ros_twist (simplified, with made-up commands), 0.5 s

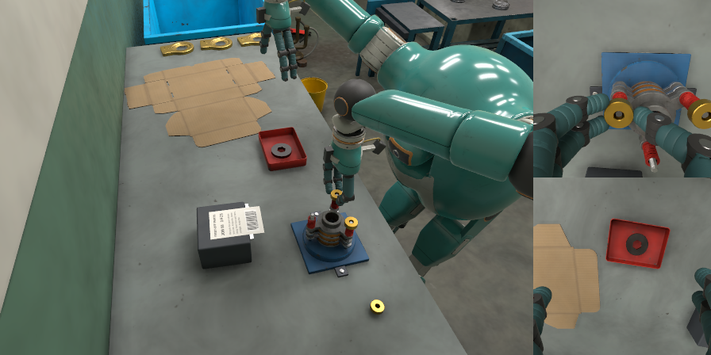R 400 -259 272, 0 0 -100, 0 100 0, 126, tips 0 -75 146, 12 74 147, -12 74 147. L 414 83 121, 1 0 -100, 22 97 0, 20, tips 0 18 145, 12 -20 147, -12 -19 147. Base. Camera 778 530 715, -29 -66 -70, -91 42 -1

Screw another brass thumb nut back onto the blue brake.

right_twist: {linear: {x: 0.000, y: 0.000, z: 0.000}, angular: {x: 0.00, y: 0.00, z: 0.00}}
right_gripper: {position: 0.126}
right_thumb: {thumb_x: 0.000, thumb_y: 0.000, thumb_z: 0.000}
right_index: {index_x: 0.000, index_y: 0.000, index_z: 0.000}
right_middle: {middle_x: 0.000, middle_y: 0.000, middle_z: 0.000}
left_twist: {linear: {x: 0.003, y: -0.005, z: -0.001}, angular: {x: 0.03, y: 0.01, z: -1.95}}
left_gripper: {position: 0.002}
left_thumb: {thumb_x: 0.000, thumb_y: -0.016, thumb_z: -0.007}
left_index: {index_x: 0.000, index_y: 0.013, index_z: -0.005}
left_middle: {middle_x: 0.000, middle_y: 0.012, middle_z: -0.005}
cmd_vel: {linear: {x: 0.000, y: 0.000}, angular: {z: 0.000}}
